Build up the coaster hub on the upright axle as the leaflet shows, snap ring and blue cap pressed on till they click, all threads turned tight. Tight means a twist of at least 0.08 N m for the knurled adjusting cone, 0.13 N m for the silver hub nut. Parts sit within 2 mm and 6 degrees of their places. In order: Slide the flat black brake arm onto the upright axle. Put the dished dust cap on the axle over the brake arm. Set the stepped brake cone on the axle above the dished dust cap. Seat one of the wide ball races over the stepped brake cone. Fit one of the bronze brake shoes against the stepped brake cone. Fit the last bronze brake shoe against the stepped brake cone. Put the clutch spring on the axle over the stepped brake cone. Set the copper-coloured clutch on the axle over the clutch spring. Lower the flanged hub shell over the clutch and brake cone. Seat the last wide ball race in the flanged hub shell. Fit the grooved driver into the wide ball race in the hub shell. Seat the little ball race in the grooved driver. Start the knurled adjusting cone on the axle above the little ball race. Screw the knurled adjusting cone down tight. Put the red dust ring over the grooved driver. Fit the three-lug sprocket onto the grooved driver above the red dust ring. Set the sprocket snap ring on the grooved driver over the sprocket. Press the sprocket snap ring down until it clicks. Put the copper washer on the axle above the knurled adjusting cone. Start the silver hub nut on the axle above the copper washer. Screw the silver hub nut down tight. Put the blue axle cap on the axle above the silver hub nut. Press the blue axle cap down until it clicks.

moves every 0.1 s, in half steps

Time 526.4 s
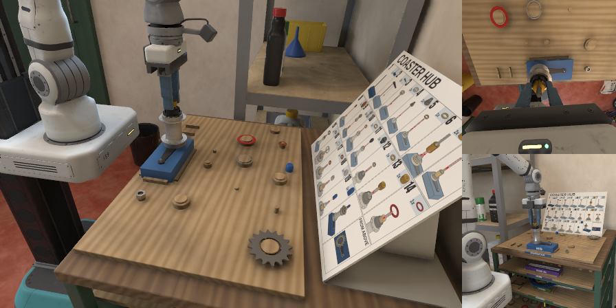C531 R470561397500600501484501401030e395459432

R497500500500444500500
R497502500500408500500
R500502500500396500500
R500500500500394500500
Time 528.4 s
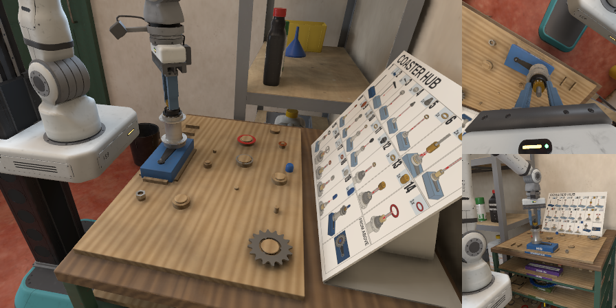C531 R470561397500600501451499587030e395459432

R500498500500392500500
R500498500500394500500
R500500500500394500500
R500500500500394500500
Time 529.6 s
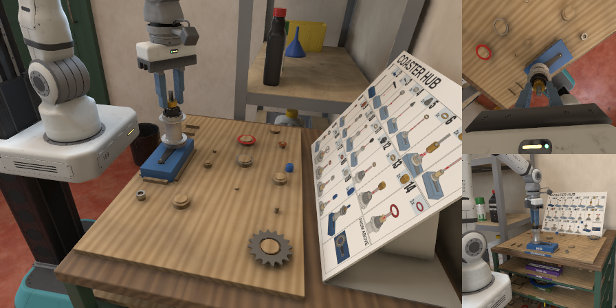C531 R470560397500600502429501430030e395459432

hold
R500500500
hold
hold
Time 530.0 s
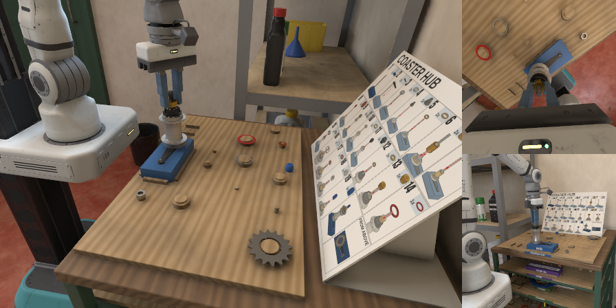C531 R470561397500600502428501430023e395459432

hold
R500500500500516500494
R500500500500558500500
R500500500499592502500
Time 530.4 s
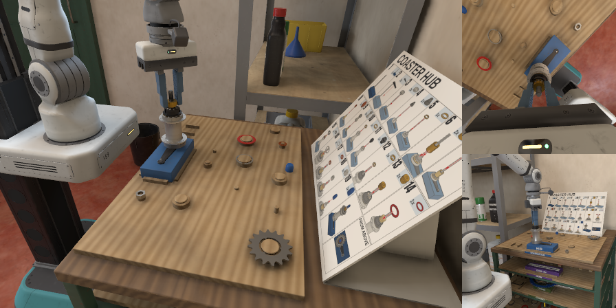C531 R470561397500600501411501454023e395459432

R500500500499604502500
R498500499500606500500
R498500499500608500500
R498500499499608502500
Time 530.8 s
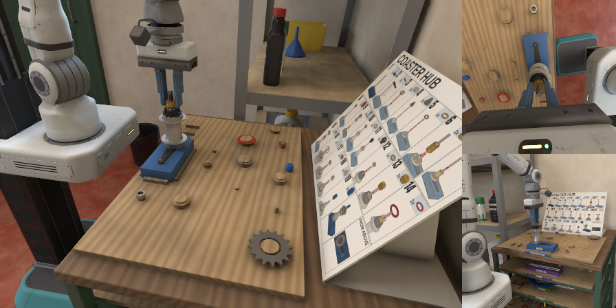C531 R470561397500600501405500532023e395459432

R498500499499608502500
R498500499502608501500
R498500499502606501500
R498500499499606502500
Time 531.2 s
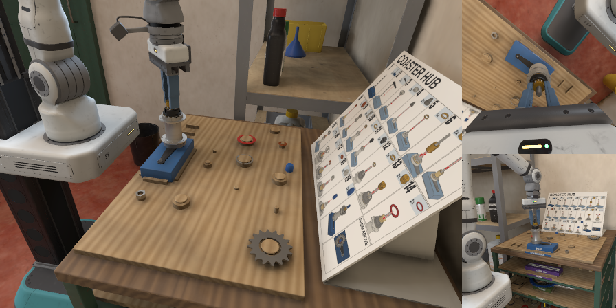C531 R470561397500600501457499590023e395459432

R498500499499608502500
R497500500502608501500
R497500500502606501500
R497500500500606503500
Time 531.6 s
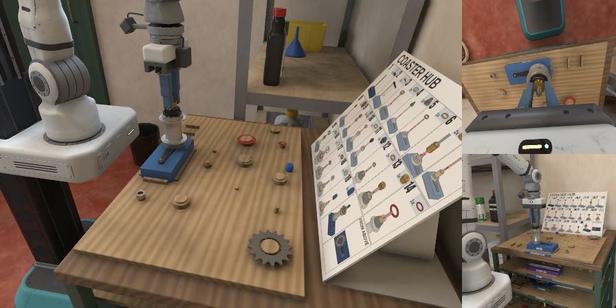C531 R470561397500600501536499593023e395459432

R497500500500608503500
R497500500500608500500
R497500500500608500500
R499500502500608500500
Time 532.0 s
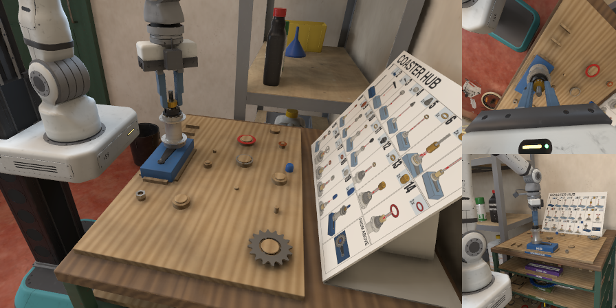C531 R470561396500600501593500538023e395459432

R499500502502606501500
R499500502502606501500
R499500502499608502500
R499500502499608502500
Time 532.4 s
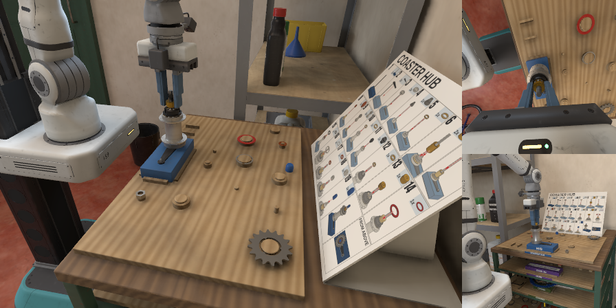C531 R470561396499600501591501459023e395459432

R499500502502608501500
R499500502502608501500
R499500502500606500500
R500500500500606500500
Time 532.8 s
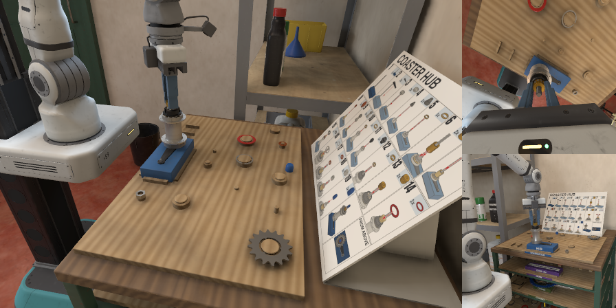C531 R470561397500600501534501406023e395459432

R500500500502608501500
R500500500500590500500
R500500500500548500500
R500500500500516500500
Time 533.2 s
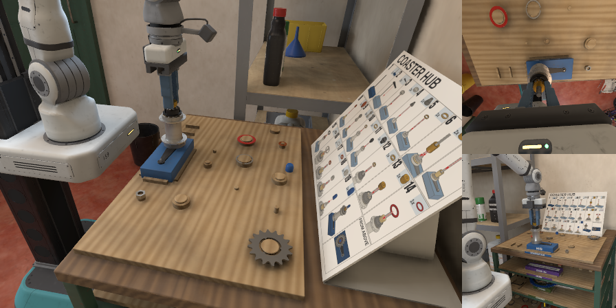C531 R470561397500600501482501402023e395459432

hold
hold
R500500500500498500510
R500500500500498500508
hold
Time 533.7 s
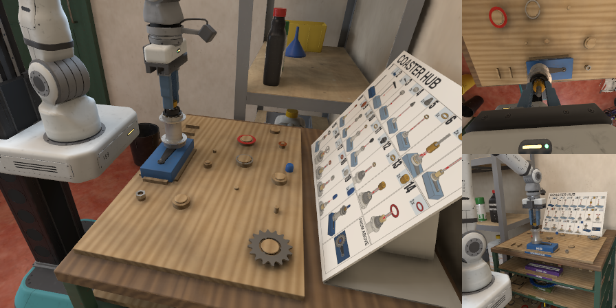C531 R470561397500600501482501402029e395459432

hold
R500500500500484500500
R500500500500442500500
R500500500500408500500
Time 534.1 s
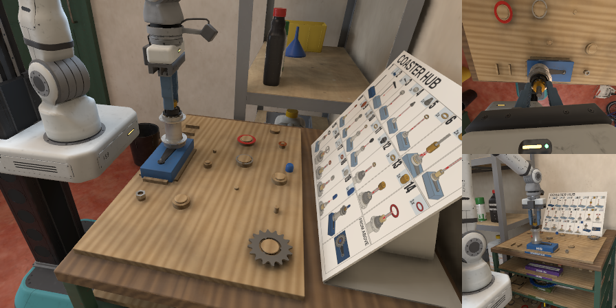C531 R470561397500600501502501400031e395459432

R500500500500396500500
R500500500500394500500
R500500500500392500500
R500500500500392500500
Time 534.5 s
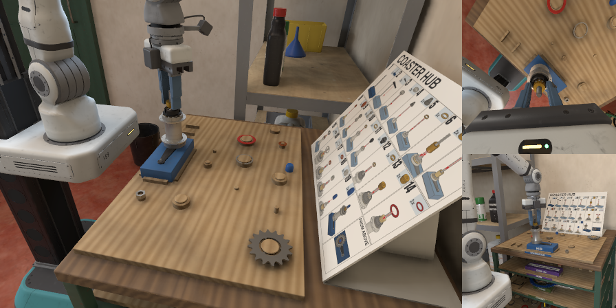C531 R470561397499600501573501431031e395459432

R500500500500394500500
R500498500501394498500
R500498500501392498500
R500500500500392500500
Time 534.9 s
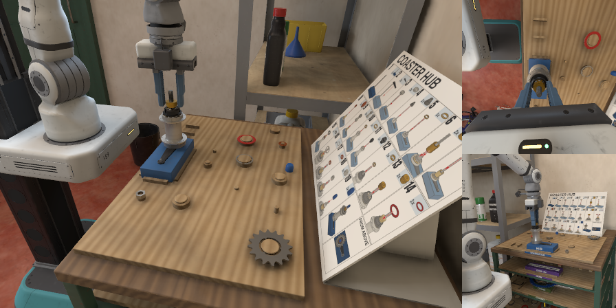C531 R470561397500600501600500505031e395459432

R500500500500394500500
R500500500500394500500
R498500499500394500500
R500500500500392500500
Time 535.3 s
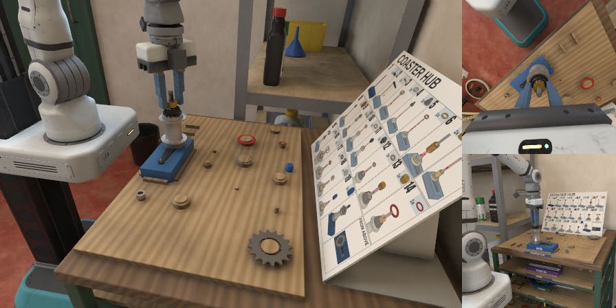C531 R470561397500600501565499576031e395459432

R500500500500392500500
R500500500500394500500
R500500500500394500500
R500500500500394500500
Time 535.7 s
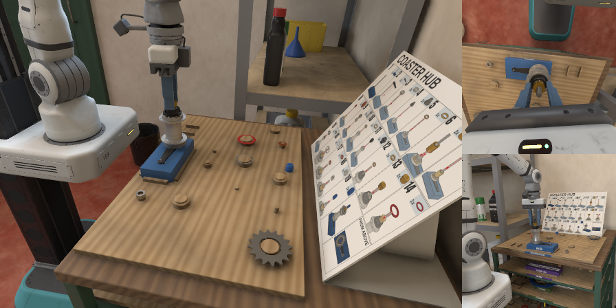C531 R470561397500600501490499600031e395459432

R500500500500392500500
R500498500500392500500
R500498500501394498500
R500500500501394498500
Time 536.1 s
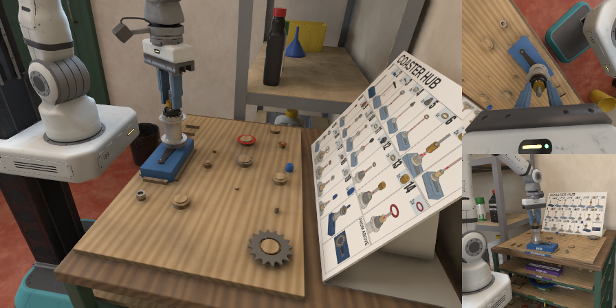C531 R470561397500600501421499562031e395459432

R500500500500394500500
R500500500500392500500
R500500500500392500500
R500500500500394497500
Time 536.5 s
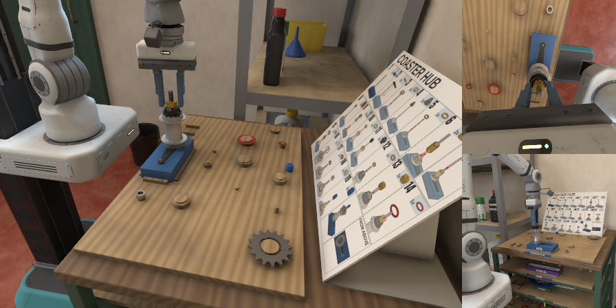C531 R470561397499600501401499486031e395459432

R500500500501394498500
R498500499500410500500
R500500500500450500500
hold
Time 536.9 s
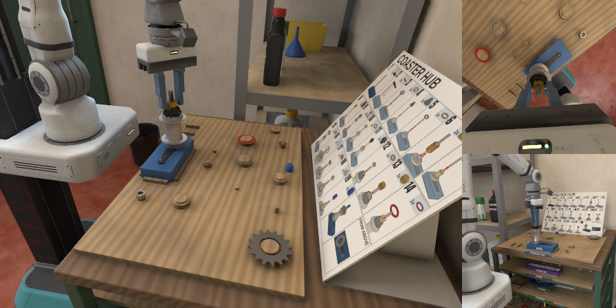C531 R470561397499600501427501431031e395459432

hold
R500500500500502500488
hold
R500500500500500500500
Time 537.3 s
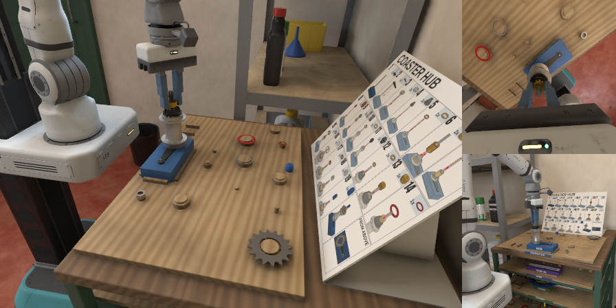C531 R470561397499600501427501431023e395459432

hold
R500498500500516500500
R500500500500558500494
R500500500500592500500
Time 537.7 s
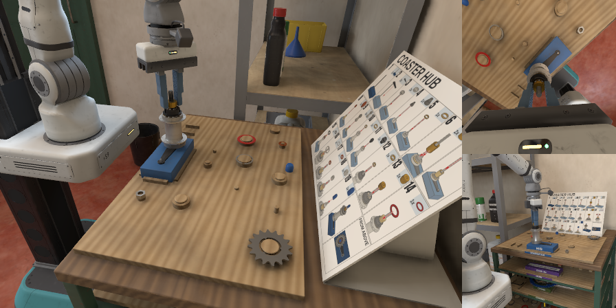C531 R470561397500600502416501446023e395459432

R500500500500604500500
R500500500499606502500
R498500499499608502500
R498500499500608500500
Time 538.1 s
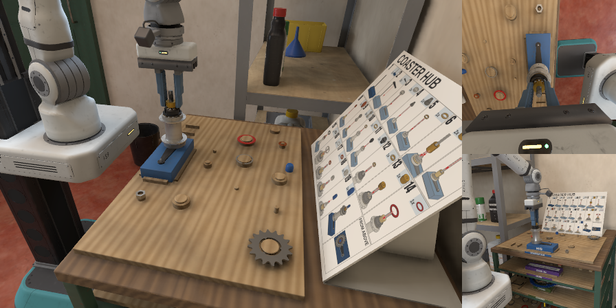C531 R470561397500600501403500523023e395459432

R498500499500606500500
R498500499500606503500
R498500499500606503500
R498500499500606500500
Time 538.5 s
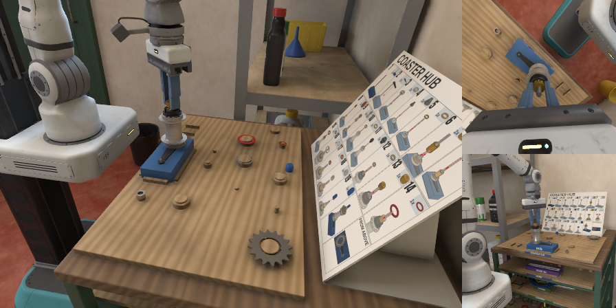C531 R470561397500600501449499586023e395459432

R498500499500608500500
R497500500500608503500
R497500500500606503500
R497500500500606500500
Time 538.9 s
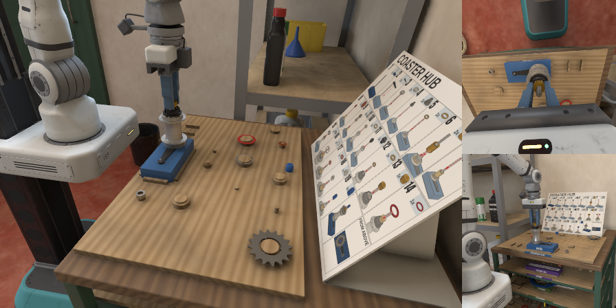C531 R470561397500600501527499596023e395459432

R497500500500606500500
R497500500502608501500
R497500500502608501500
R499500502499606502500
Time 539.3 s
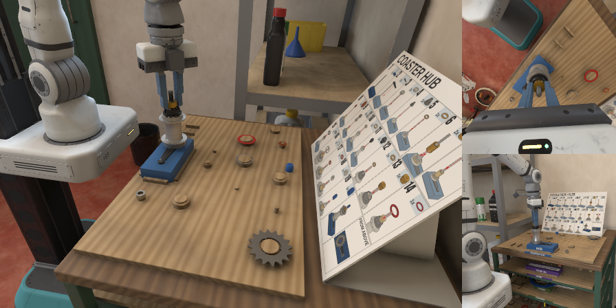C531 R470561396500600501588500547023e395459432

R499500502499606502500
R499500502502606501500
R499500502502606501500
R499500502500608500500
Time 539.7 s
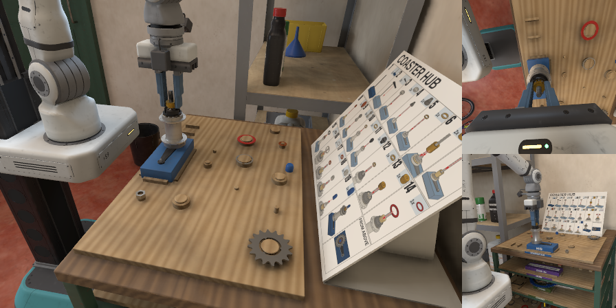C531 R470561396499600501595501470023e395459432

R499500502500608500500
R499500502502606501500
R499500502502606501500
R500500500500606500500
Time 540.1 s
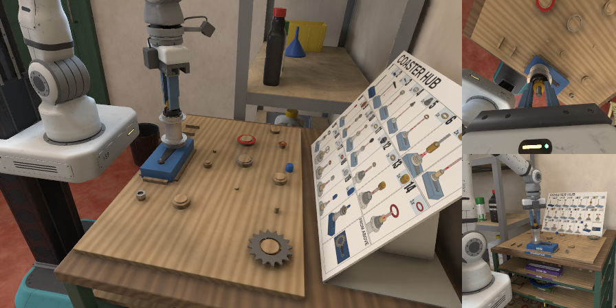C531 R470561397500600501544501410023e395459432

R500500500500608500500
R500500500500590500500
R500500500500548500500
R500500500502514501500
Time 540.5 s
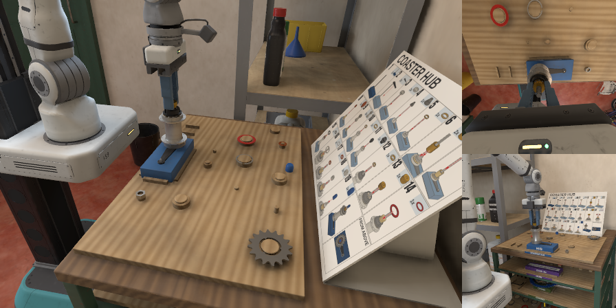C531 R470561397500600501484501401023e395459432

hold
R500500500500500500500
hold
hold
R500500500500500500510
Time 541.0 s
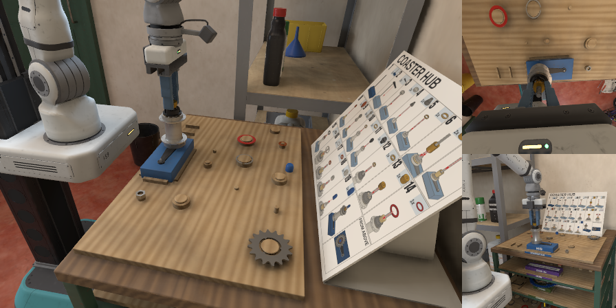C531 R470561397500600501483501401023e395459432

R500500500500500500508
hold
hold
R500500500500484500500
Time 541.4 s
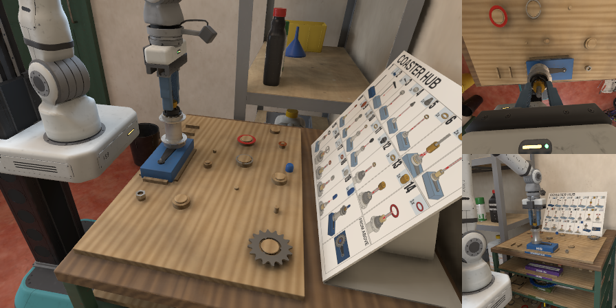C531 R470561397499600501485501401031e395459432

R500500500500442500500
R500500500500408500500
R500500500500396500500
R500500500500394500500
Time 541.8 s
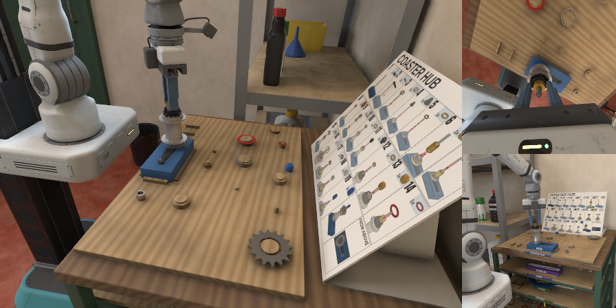C531 R470561397499600501550501413031e395459432

R500498500501392498500
R500498500501392498500
R500500500500394500500
R500500500500394500500
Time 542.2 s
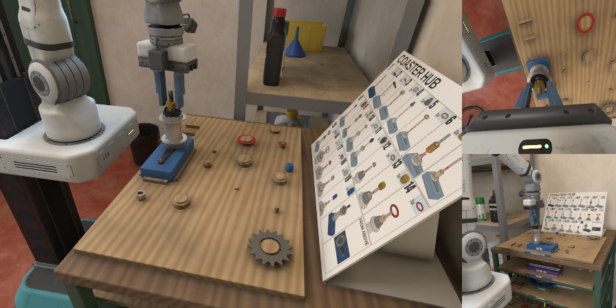C531 R470561397499600501597501476031e395459432

R500500500500392500500
R500500500500392500500
R500500500500394500500
R500500500500394500500
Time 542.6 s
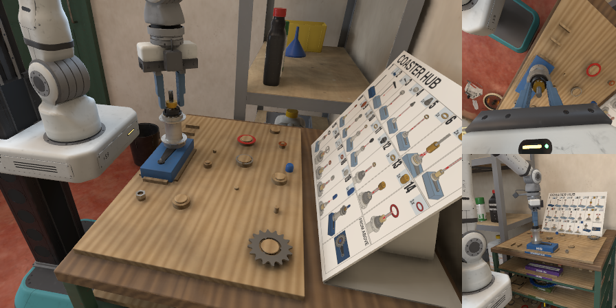C531 R470561397499600501584500554031e395459432

R500500500500392500500
R500500500500392500500
R500500500500394500500
R500498500500394500500
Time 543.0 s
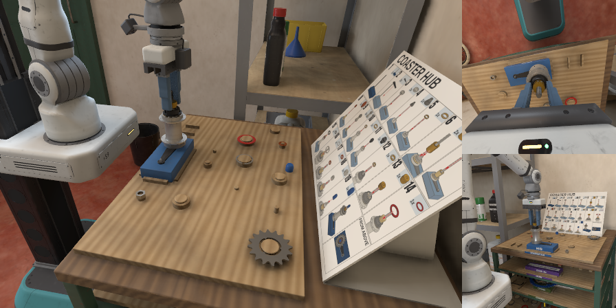C531 R470561397500600501519500598031e395459432

R500498500500394500500
R500500500500392500500
R500500500500392500500
R500500500500394500500
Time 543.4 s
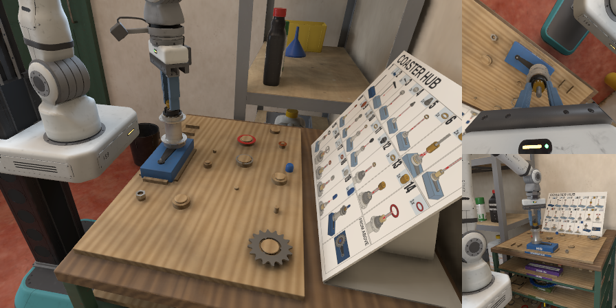C531 R470561397500600501442499582031e395459432

R500500500500394500500
R500500500500394500500
R500500500502392501500
R500500500502392501500
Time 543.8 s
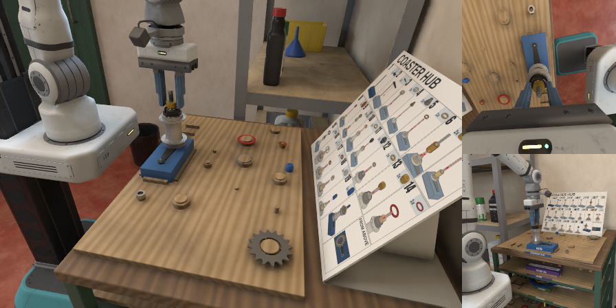C531 R470561397499600501401499515031e395459432

R500500500501394498500
R498500499501394498500
R498498499500394500500
R500500500500410500500
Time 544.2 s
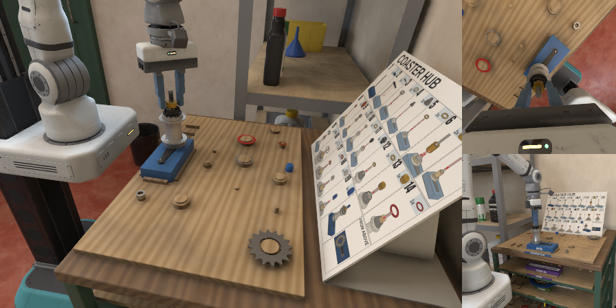C531 R470561397499600501420500440031e395459432

R500500500501450498500
R500500500
hold
R500500500500500500488
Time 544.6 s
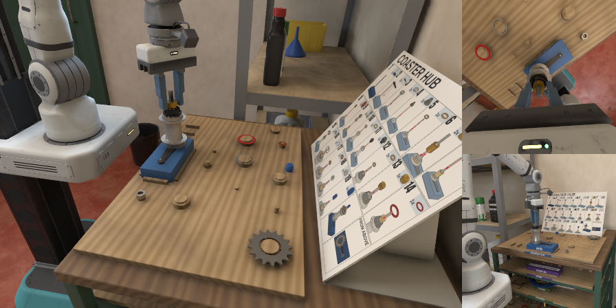C531 R470561397500600502429501430031e395459432

hold
hold
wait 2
R500500500500500500494
R500500500499518502500
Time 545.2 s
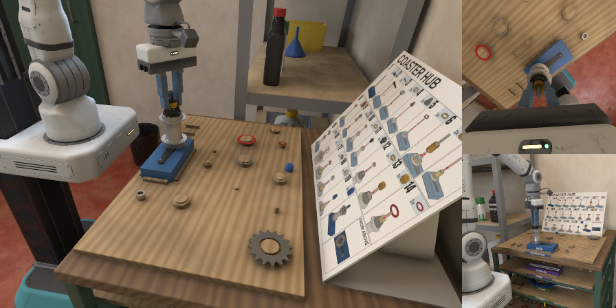C531 R470561397500600502429501430023e395459432

R500500500499558502500
R500500500500592500500
R500500500500606500500
R500500500499608502500
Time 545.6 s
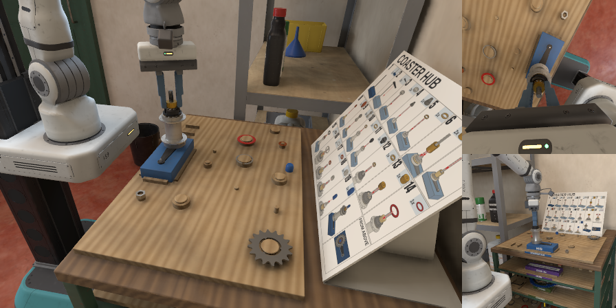C531 R470561397500600502402500482022e395459432

R500500500499606502500
R500500500500606500500
R500500500500608500500
R500500500499608502500
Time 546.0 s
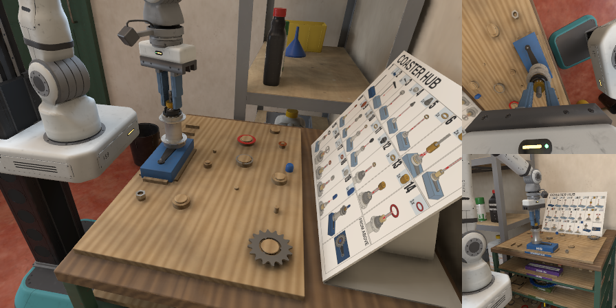C531 R470561397500600501419499559022e395459432

R500500500500606503500
R500500500500606500500
R500500500500608500500
R500500500500608500500
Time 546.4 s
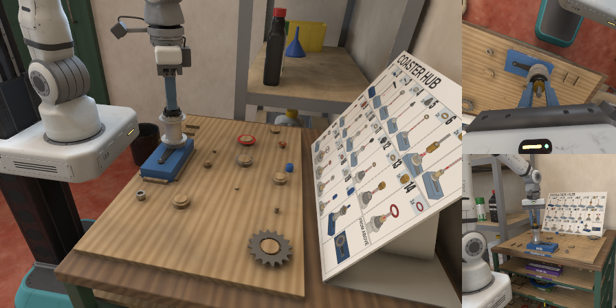C531 R470561397500600501486499599022e395459432

R500500500500608500500
R500500500500606500500
R500500500500606500500
R500500500500608500500
